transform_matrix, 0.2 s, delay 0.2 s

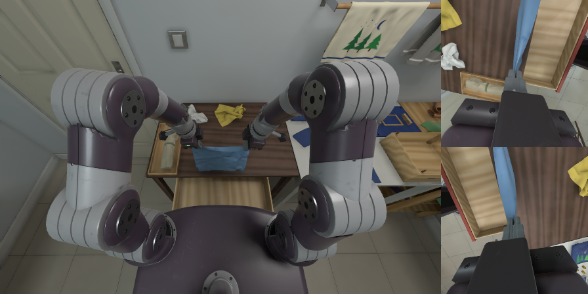R 400 -109 1029, 15 19 -97, 99 -1 15, 2. L 403 94 1030, 15 -18 -97, -99 1 -15, 2. Base. Head 0 57. Camera 11 0 1630, 54 0 -84, 0 -100 0
right matrix: -0.016 0.989 0.149 0.400 0.982 -0.012 0.187 -0.109 0.187 0.150 -0.971 1.029; gripper: 0.002
left matrix: -0.035 -0.988 0.151 0.403 -0.984 0.007 -0.179 0.094 0.175 -0.155 -0.972 1.030; gripper: 0.002
base: 0.000 0.000 0.000
head: 0.002 1.001

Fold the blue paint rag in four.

right matrix: -0.011 0.993 0.115 0.423 0.984 -0.010 0.180 -0.110 0.180 0.115 -0.977 1.000; gripper: 0.000
left matrix: -0.030 -0.992 0.126 0.427 -0.985 0.008 -0.172 0.094 0.169 -0.129 -0.977 1.001; gripper: 0.000
